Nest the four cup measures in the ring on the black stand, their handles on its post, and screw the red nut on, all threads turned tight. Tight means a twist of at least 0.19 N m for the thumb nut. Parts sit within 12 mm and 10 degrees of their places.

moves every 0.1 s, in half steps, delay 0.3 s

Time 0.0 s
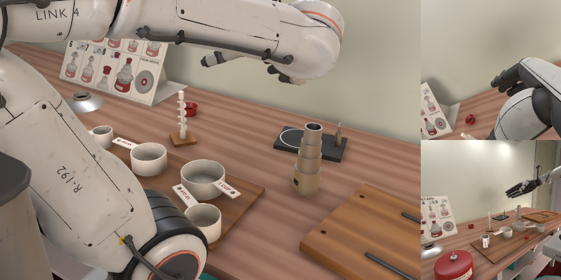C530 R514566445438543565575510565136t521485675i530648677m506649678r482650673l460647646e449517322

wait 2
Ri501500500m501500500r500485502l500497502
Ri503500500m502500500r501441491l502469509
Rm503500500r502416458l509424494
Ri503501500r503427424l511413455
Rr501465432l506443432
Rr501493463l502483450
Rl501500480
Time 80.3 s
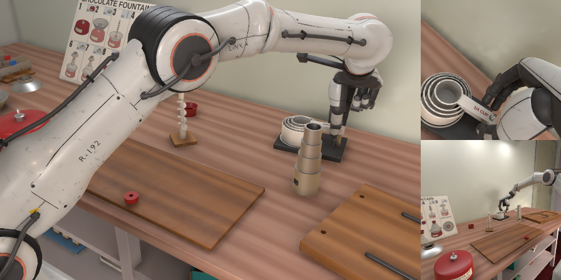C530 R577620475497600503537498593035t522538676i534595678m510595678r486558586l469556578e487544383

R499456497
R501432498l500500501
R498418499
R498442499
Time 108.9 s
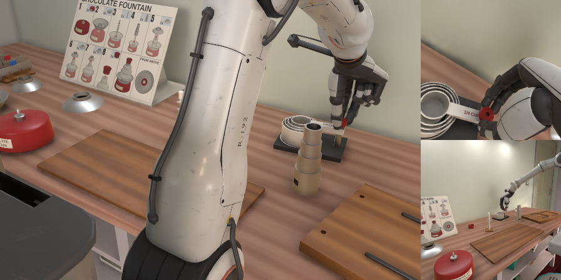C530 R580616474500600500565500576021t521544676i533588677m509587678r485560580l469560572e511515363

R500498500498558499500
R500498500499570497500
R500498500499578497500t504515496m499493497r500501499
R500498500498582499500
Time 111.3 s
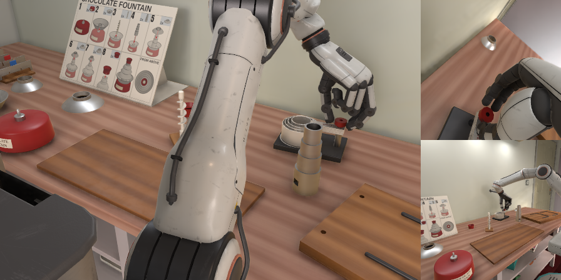C530 R579616474500600499590500455032t521540677i534592678m509593678r486558592l470556583e513533392

R499494497503418499500
R499494497504420502500
R498496499504426502500
R501496498504438500500
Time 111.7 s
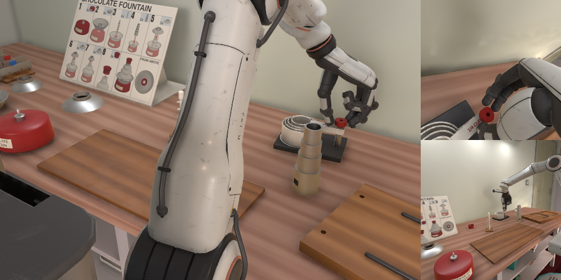C530 R579616474500600499599500514032t521540677i534592678m509593678r486557593l470556584e509521376

R502496496504450500500
R502494496503458499500
R502494496502462501500
R502498496502464501500
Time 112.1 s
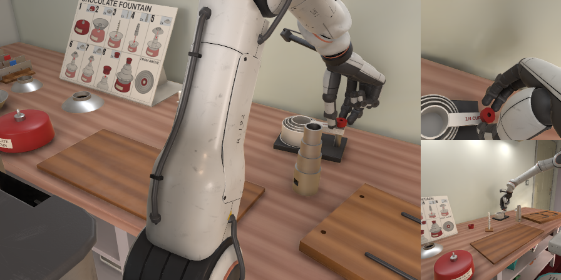C530 R579616474500600499579501561032t521540677i534592678m509593678r486557593l470556584e509516366

R502498496502468501500
R501498498502468501500
R501498498502468501500
R501498498502468501500
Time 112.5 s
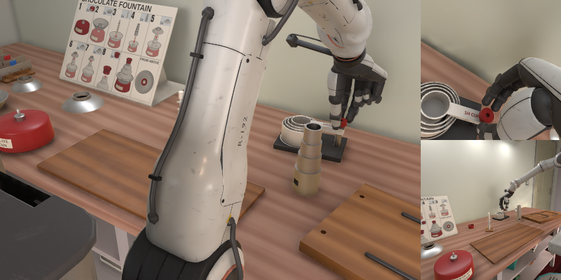C530 R579615474501600499559500581032t521540677i534592678m509593678r486557593l470556584e511515364

R501496498502466501500
R501496498501464503500
R499498497501460503500
R499500497501456503500
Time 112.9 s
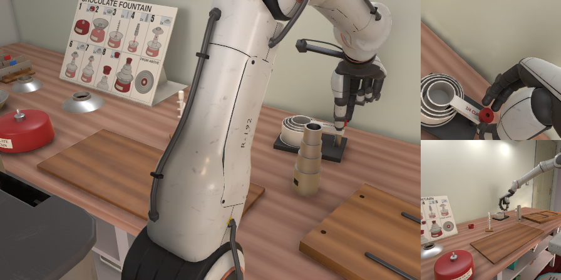C530 R580615474501600499537500593032t521540677i534592678m509593678r486557593l470556584e513516364

R501498498502450501500
R501498498501444503500
R501498498501438503500
R501500498501432503500
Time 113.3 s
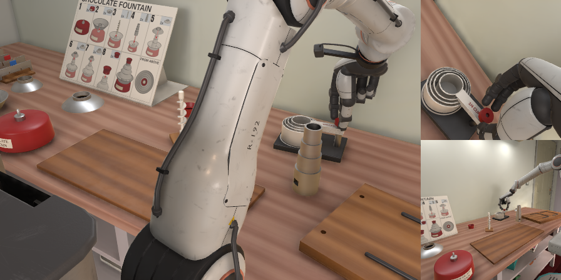C530 R579615474501600500507500600032t521540677i534592678m509593678r486557593l470556584e518518365

R501500498499428502500
R499498497498426504500
R499498497498424504500
R502500496498426504500
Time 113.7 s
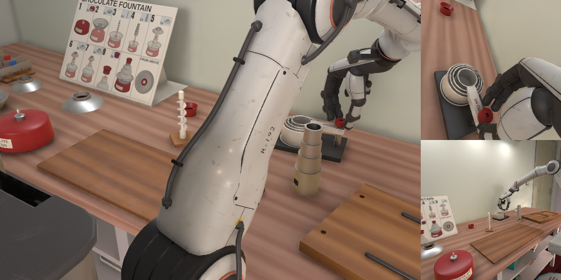C530 R580615474501600501460500591032t521540677i534592678m509593678r486557593l470556584e527524372

R501500498496436503500t500506500i500497501m500495500
R499500497496446503500
R496500498497464501500t500506500i500496500m500495500
R496500498497484501500t500500499i500494500m500495500
